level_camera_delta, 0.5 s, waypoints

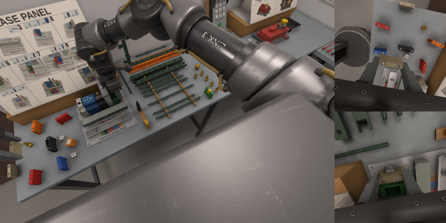R -237 556 412, -1 100 1, 49 1 -87, 47. L -442 416 109, 0 100 0, -44 0 90, 47. Base. Camera 1389, 0 88 48, 100 0 0

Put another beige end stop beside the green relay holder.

R500502499499500500487 L499501501500500500488 B500500500
